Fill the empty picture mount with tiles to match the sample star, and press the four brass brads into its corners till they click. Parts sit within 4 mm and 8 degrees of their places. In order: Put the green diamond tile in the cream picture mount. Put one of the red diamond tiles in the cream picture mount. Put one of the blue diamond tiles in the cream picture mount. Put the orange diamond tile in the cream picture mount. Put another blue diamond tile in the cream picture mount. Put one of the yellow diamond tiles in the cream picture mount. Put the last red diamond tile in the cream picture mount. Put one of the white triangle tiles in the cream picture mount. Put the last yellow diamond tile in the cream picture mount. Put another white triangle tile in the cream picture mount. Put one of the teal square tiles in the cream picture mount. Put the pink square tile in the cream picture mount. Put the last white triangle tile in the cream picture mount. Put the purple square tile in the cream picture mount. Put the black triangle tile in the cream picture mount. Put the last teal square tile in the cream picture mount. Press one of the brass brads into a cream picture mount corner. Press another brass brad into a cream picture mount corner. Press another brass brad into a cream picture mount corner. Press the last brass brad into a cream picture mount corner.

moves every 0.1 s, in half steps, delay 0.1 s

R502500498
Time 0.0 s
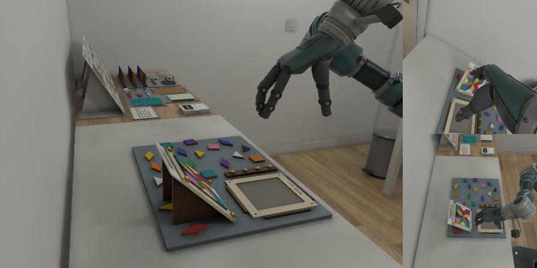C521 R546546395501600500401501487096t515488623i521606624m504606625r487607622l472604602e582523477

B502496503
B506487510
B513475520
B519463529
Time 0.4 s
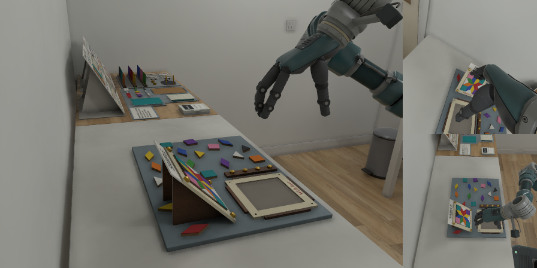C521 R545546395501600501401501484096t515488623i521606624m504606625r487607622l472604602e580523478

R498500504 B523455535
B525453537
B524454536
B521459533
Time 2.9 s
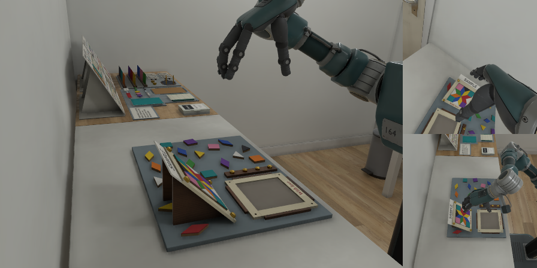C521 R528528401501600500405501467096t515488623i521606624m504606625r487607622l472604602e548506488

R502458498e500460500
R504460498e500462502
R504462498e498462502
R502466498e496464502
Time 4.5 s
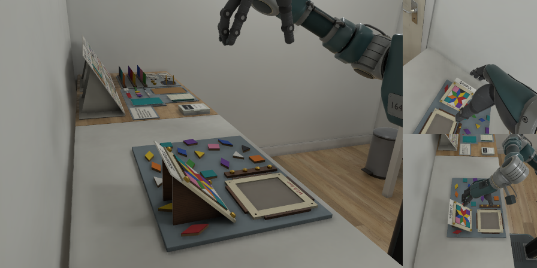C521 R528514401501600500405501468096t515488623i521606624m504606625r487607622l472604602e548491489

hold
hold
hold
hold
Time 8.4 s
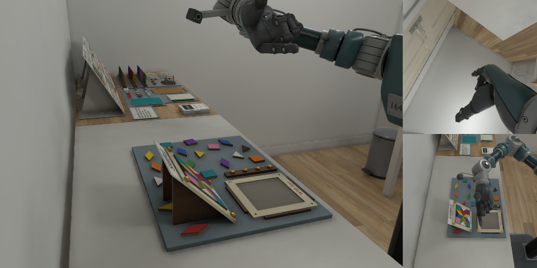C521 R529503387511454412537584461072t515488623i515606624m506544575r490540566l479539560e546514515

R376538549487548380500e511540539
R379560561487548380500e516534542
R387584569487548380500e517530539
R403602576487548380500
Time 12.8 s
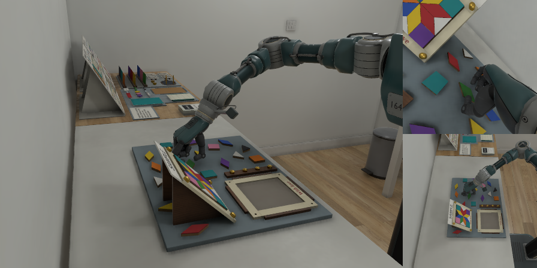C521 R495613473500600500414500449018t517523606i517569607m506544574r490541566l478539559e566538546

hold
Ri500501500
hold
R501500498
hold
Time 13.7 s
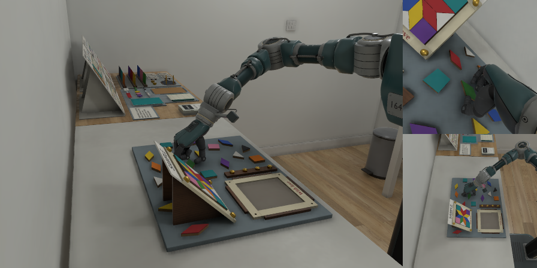C521 R495615473500600500415500448019t517523607i517571608m506544574r490540566l479539559e566539546

R502502500
R502504500
hold
R502498500
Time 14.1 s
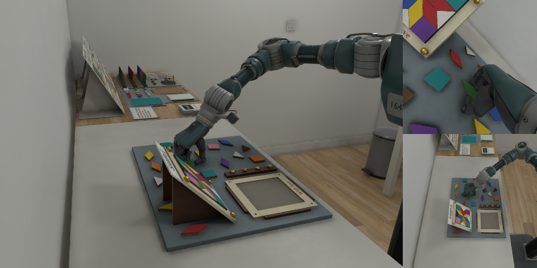C521 R496616473500600500415500448019t516523606i517571608m506544574r490540566l479539559e566539546

R503498497
hold
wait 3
R502496500502500500500
R502494500501500498500
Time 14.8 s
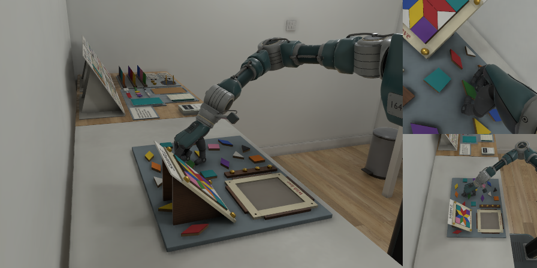C521 R496616473500600500415500448019t517523607i517571608m506544574r490540566l479539559e566539546

R502494500
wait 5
R503498497
hold
hold
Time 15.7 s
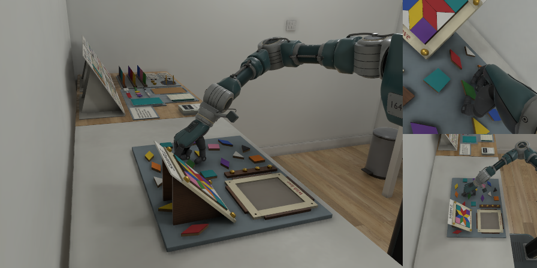C521 R496615473501600501415501448019t517523607i517571608m506544574r490540566l479539559e566539546

R504498499
hold
Rt500503500i500497500
Rt501505500i501495500
hold
Ri501495500
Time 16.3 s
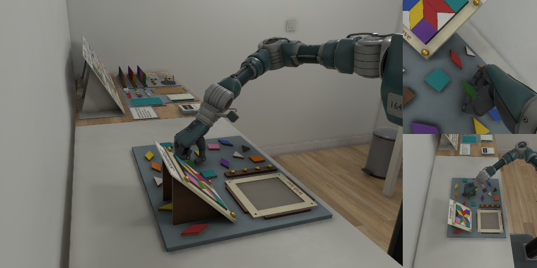C521 R496615473501600501415501448014t517526607i517567608m506544574r490540566l479539559e566539546

Rt500502500i500495500
Rt500497500i499500500
Rt500500499i500498499m500500499r500500499l500500499
Rt500502498i501497498m500500497r500500497l500500497
R503496497t500504498i501496498
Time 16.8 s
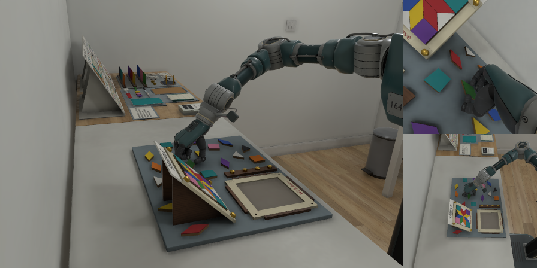C521 R496615473501600501415501448013t517526607i517565608m506544574r490540566l479539559e566539546

R505480497i500496499m500500497r500500497l500500497
R510464491t500503499m500500497r500500497
R531458474500504500500i501495498m500500497l500501498
R555462452500508500500m500500497r499500497l500501498
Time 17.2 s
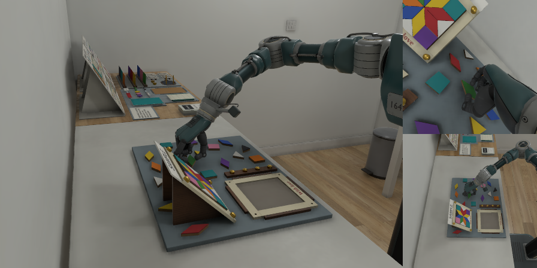C521 R497610472501600501414501449011t517528606i517565608m506544569r491540561l479539555e567538547

R571478436500508500500
R578492429500508500500m500500497r500501498l500501498
R578500429500510500500
R578502430500510500500e467508465
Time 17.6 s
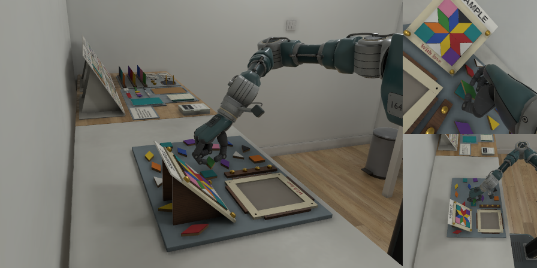C521 R512606458500600500411500454011t518528607i518565608m506544566r490541559l478541553e565539545

R580500430500510498500m500501499r500501499e464512459
R580498428500510498500e459520448
R580502430502510500500e455524439
R578502430502510500500e454528426
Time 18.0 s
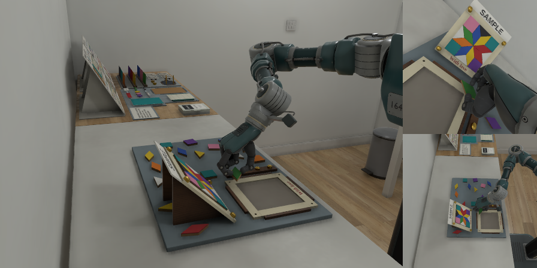C521 R529606443500600500408500462012t518528607i518565608m506545565r490542558l478541552e557542536

R575506433500510498500e459530419
R570510439500508500500
R553516455500504500500
R534518470
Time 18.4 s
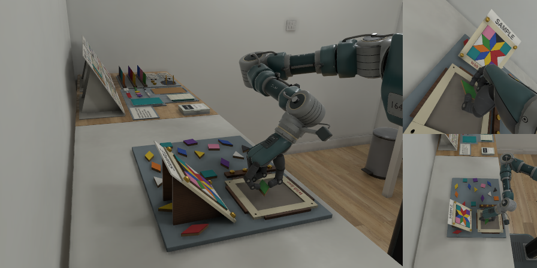C521 R544608429500600500405500468012t518528607i518565608m506545565r490542558l478541552e547549519

R515512486
R507504496
hold
hold
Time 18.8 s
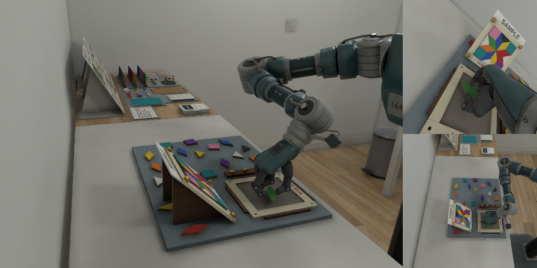C521 R547610426500600500405500468012t518528607i518565608m506545565r490542558l478541552e546552513

R502504500496498499500
R502510501493498496500
R503512503495498497500
R502510500
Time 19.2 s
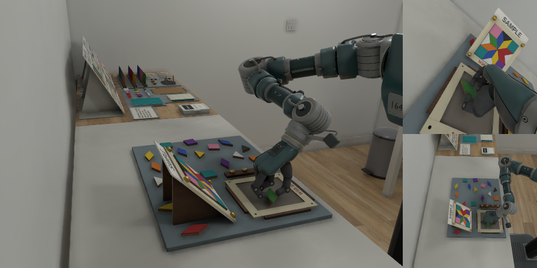C521 R547612427503600497406501467012t518528607i518565608m506545565r490542558l478541552e547553516

R501508498
R501506498
R502504500
R502504500
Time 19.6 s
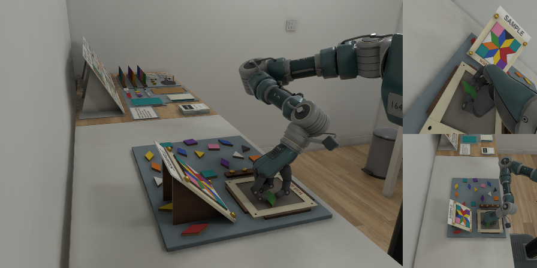C521 R547613426502600497406501467012t518528607i518565608m506545565r490542558l478541552e548554516

hold
hold
hold
Rt500501499i500498499
Rt499500500i500499500
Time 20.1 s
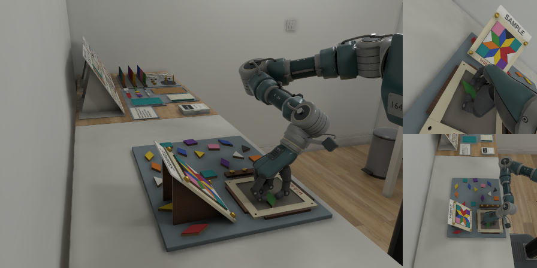C521 R547614426502600497406501467012t518528607i518565608m506545565r490542558l478541552e548554516

Rt500499500i500501500
Rt500498500i500502500
Rt500497500i500503500
Rt499496500i499505500m500499503r500500502l500500502
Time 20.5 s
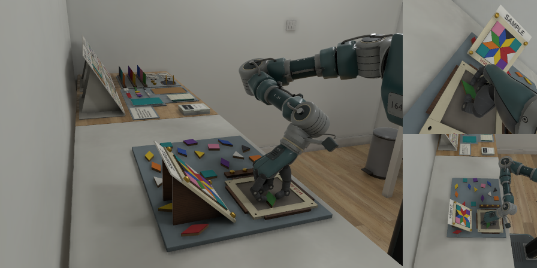C521 R547614426502600497406501467014t517526607i518566608m506545565r490542558l478541552e548554516

Rm500499505l501498503
Rm500500506r500497504l501498503
Rm500500506r500497504l500499502
Rl500500502
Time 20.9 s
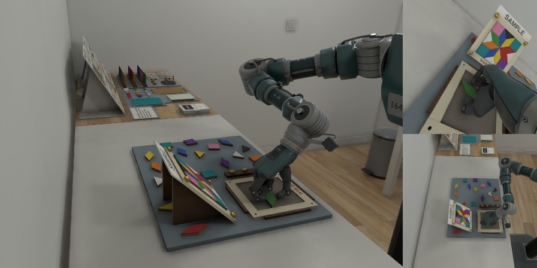C521 R547614426502600497406501467019t516523607i517570608m506544570r490540561l479539555e548554516

R502496500r500500502l500500502
R504492499m500500501r500500502
R504488499l500500502
R502484500r500501501
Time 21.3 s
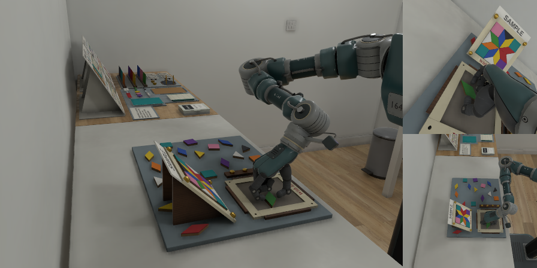C521 R547613427502600497406501467019t516523607i517570608m506544574r490539564l479539558e548554516

R491482506500500498500r500501501l500500502
R472480521501498494500e508466535
R454476541503498493500
R445470562503500497500
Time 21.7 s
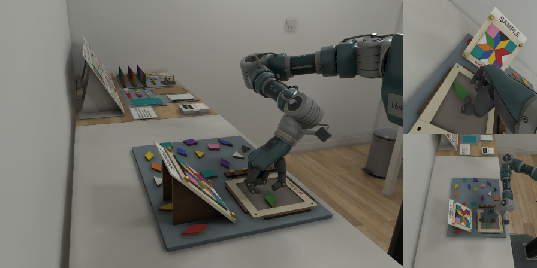C521 R543609430505600497406504466019t516523607i517570608m506544574r491540566l478539560e548550520

R436466570
R430468570502502500500
R420474562502500500500
R412482553e527472537
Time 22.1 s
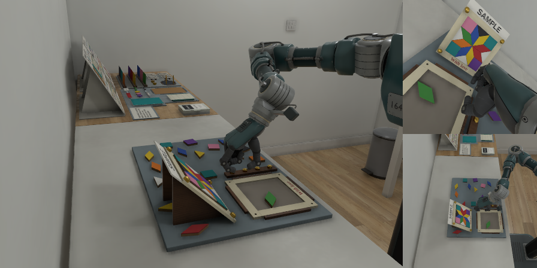C521 R530603444506600499406506467019t516523607i517570608m506544574r490540566l478539560e556542535

R405490543500498502500
R403498533501496504500
R407512515501494506500
R416528491502492508500
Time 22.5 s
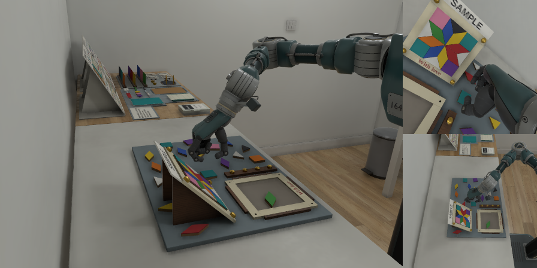C521 R507601454506600500407505464019t516523607i517570608m506544574r490540566l478539560e559538540

R435536476502492510500
R457530473504494507500
R479516480503496505500
R495506489
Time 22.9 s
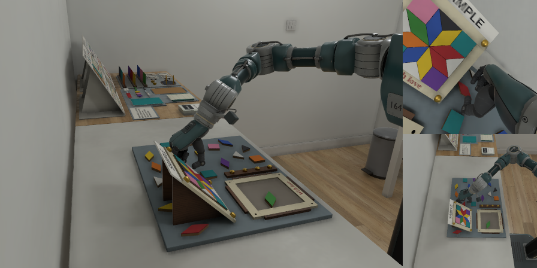C521 R494608451502600502409502459019t516523607i517570608m506544574r490540566l478539560e554541533

R501500498
hold
hold
R501512498500502502500
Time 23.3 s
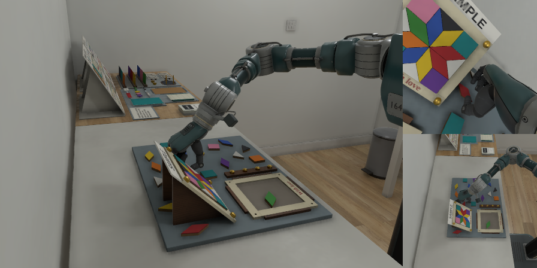C521 R493609450500600502409501459019t516523607i517570608m506544574r490540566l478539560e553542531

R500526500e496506493
R500532500500502500500
R500528500500504500500
R502516500
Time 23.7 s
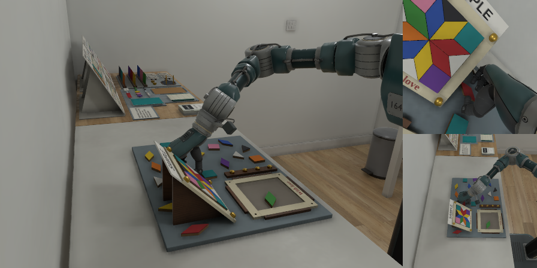C521 R492614450500600502408501460019t516523607i517570608m506544574r490540566l478539560e553543530

hold
hold
Rt501503500i501497500
Rt501505500i501495500
Ri501495500
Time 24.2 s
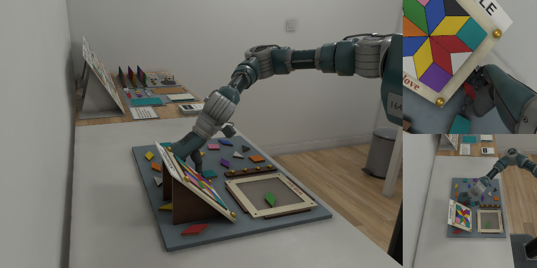C521 R492615450500600502408501461017t517524607i517569608m506544574r490540566l478539560e553544530

Rt500503500i500495500
Ri500495500
Rt500498499i500499499
Rt500501498i500497498m500500498r500501498l501500498
Rt500502498m500500497r500500497
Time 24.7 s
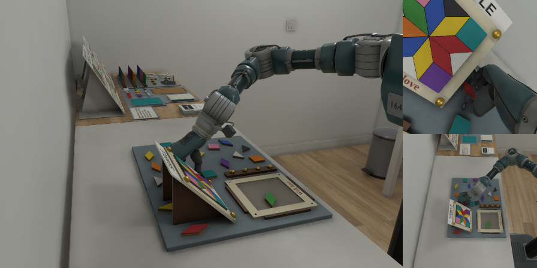C521 R492615450500600502408501461012t517527607i518564608m506544574r490540566l478539560e553544530

R504498499t500504499i500496499m500500497l501500497
R506482499m500500497r500500497
R510464500m500500497l500500497
R534452504i501495498m500500497r499500497
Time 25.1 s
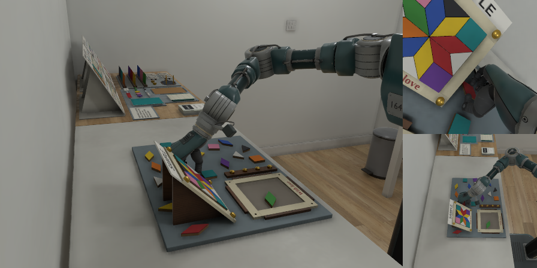C521 R493614450500600502408501461012t517528607i517564608m506544570r491540562l479539557e553543530

R563452508m500500497r499500497l500500498
R585462513500502500500
R598476514m500500497r500501498l500501498e532488542
R602484513e531488538
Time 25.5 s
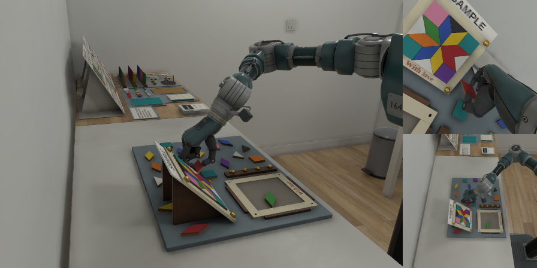C521 R502605452500600502408500462011t517528607i518564608m506544567r490540559l479539554e557540537

R602484513e533492535
R602486513501502498500m500501500r500502499l500501499e530494532
R602486515
R602486513
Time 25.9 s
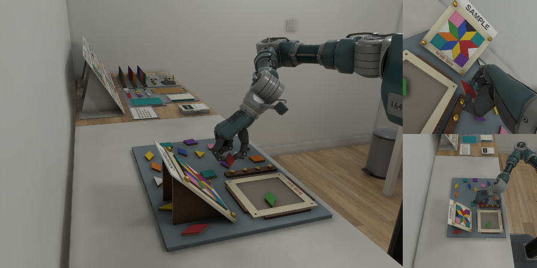C521 R526601455499600502407500463011t517528607i518565608m506544564r490541558l478541552e564538545

R589488510500502500500
R550494505
R516498500501500498500
hold
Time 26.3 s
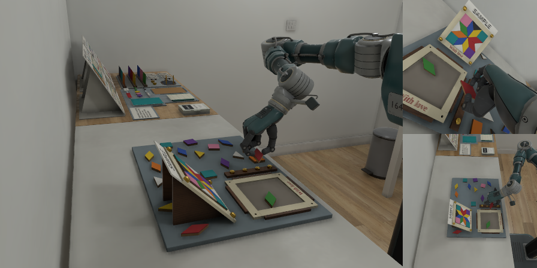C521 R543598458499600502407500464012t517528607i518565608m506545565r490542557l478541552e569538549

R501500498
hold
hold
R509512488496500499500
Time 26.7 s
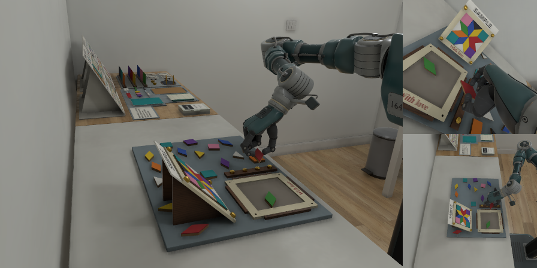C521 R543598458500600502407501464012t517528607i518565608m506545565r490542557l478541552e568538548

R514526472491502498500
R519540459489504496500
R521548450487504497500
R521542456487504499500e477528472
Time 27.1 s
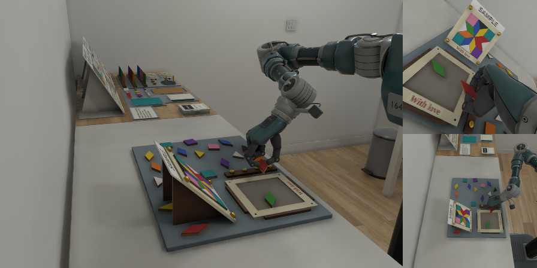C521 R546605451502600496406501465012t517528607i518565608m506545565r490542557l478541552e565542545

R516530470491502498500
R509514484496502499500
hold
hold
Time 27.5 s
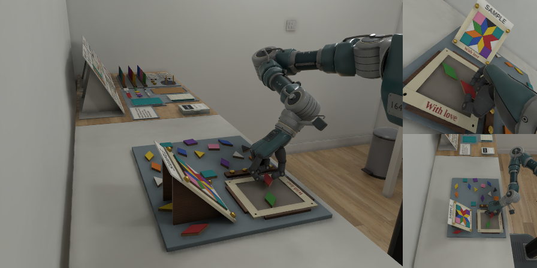C521 R548610445503599490406500467012t517528607i518565608m506545565r490542557l478541552e561547540

hold
R501502498498498500500
R501504498497498503500
R501508498
R503508497
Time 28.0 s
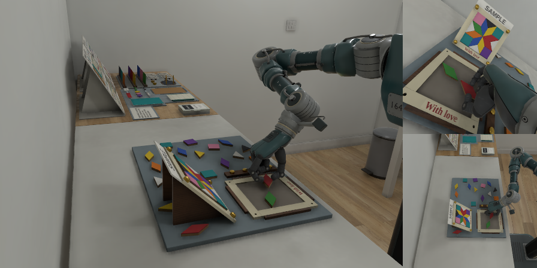C521 R548611445502599489406498466012t517528607i518565608m506545565r490542557l478541552e562548540

R503506497
R501504498
R501502498
R503500495
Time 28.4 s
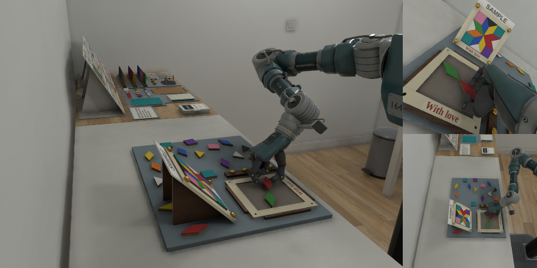C521 R548613445502599489406498467012t517528607i518565608m506545565r490542557l478541552e561548540

R503500495
R501502498
R502506500
R502506500
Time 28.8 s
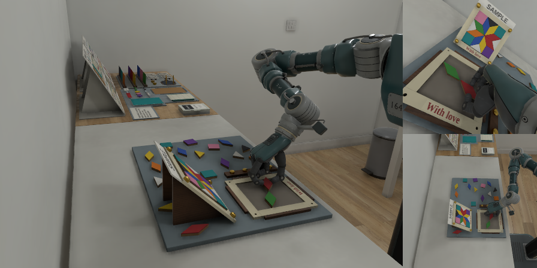C521 R548613444502599489406498466012t517528607i518565608m506545565r490542557l478541552e561549539

R502504500
hold
R504500499
hold
Rt500501499i501496498
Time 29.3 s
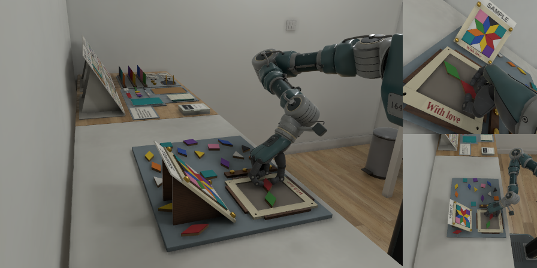C521 R548614444502599489406498467012t517528607i518565608m506545565r490542557l478541552e561549539

Ri500499500
Rt500499500i500501500
Rt500498500
Rt500497500i500502500
Rt500497500i500503500
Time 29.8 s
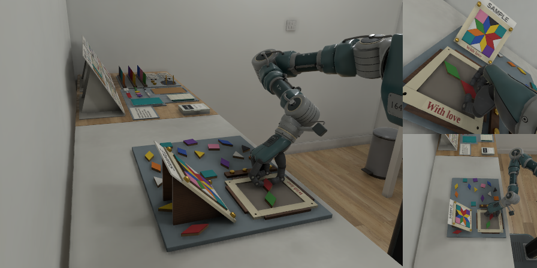C521 R548614444502599489406498466013t517527606i518565608m506545565r490542557l478541552e561549539

Rt499496500i499505500m500499503r500499502l500499502
Rt499498500i499504499m500499505r500497504l501498503
Rm500499507r500497504l501498503
Rm500500506r500499505l501498503
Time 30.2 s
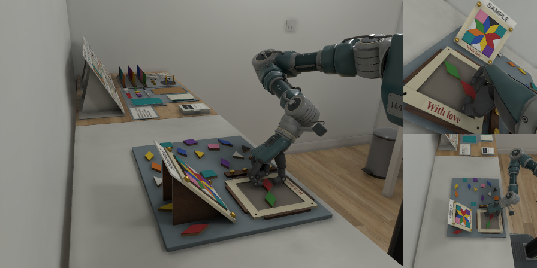C521 R548614444502599489406498466019t517523606i517570608m506544567r490541559l478540554e561549539

R502496500m500500504r500501504l500500502
R500480502500498500500r500501503l500500502
R497462513502494500500m500500501r500500502l500500502
R488460544502484501500
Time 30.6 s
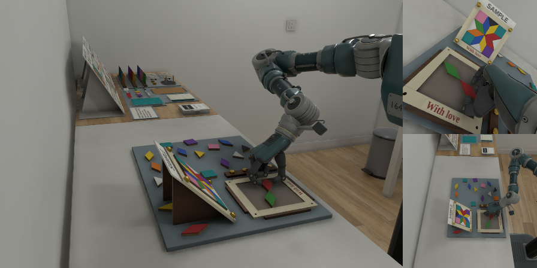C521 R548612445502599489406498466019t517523606i517571607m506544574r490540564l479539557e562548540

R476470575504472501500r500500501l500500502
R471482595506466501500
R468492600504464501500
R467498596505464503500
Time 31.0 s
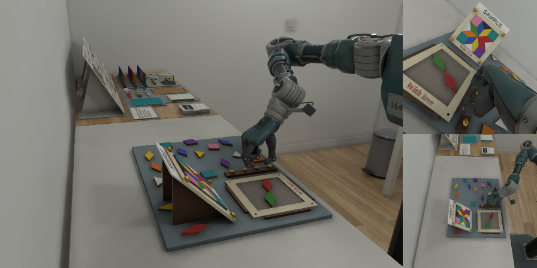C521 R543606459504600493414500449019t517523606i517571607m506544574r490540566l478538559e577538555

R468500594505464505500
R468500592505466505500
R468498594505466503500
R469498596505464503500
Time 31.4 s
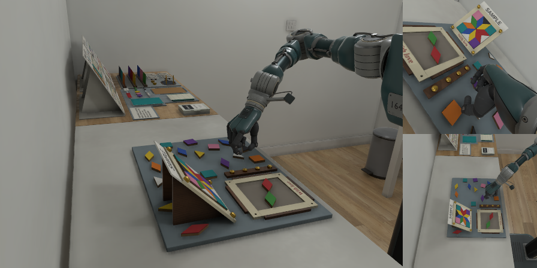C521 R536606481504600497430500428019t517523606i517571607m506544574r490540566l478539560e596532564

R469500596505464505500
R469502596505464505500
R470502593505466505500
R475504580503472503500
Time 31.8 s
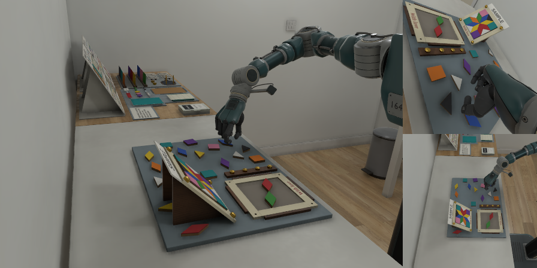C521 R529606503501600501451501413019t517523606i517571607m506544574r490540566l478539560e602530566

R483508557502484501500
R491508533502492501500
R499504513
Re499508502
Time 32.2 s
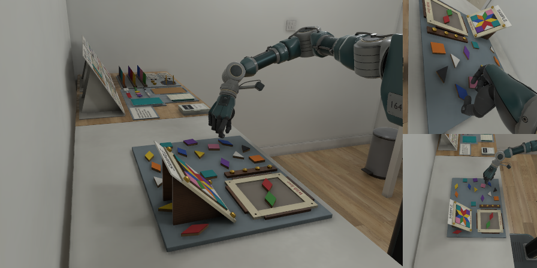C521 R524607516500600502464502407019t517523606i517571607m506544574r490540566l478539560e602530566

hold
R501498498500500500500
hold
hold
